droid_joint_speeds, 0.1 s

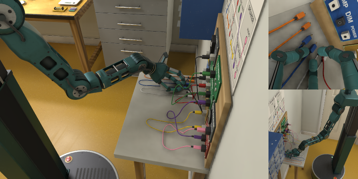R joints -32 15 79 6 -47 83, 590 231 26, 83 -16 -53, 9 -90 43, 21, tips 0 -19 152, 16 9 152, -17 10 153. Torso joints 703. Camera 447 -539 746, -6 72 -69, 100 3 -6

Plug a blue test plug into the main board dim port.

[0.04, 0.13, -0.24, -0.02, 0.11, 0.02, 0.86, 0.000, 0.000, 0.000, 0.000, 0.000, 0.000, 0.000, 0.000, 0.000, 0.000]
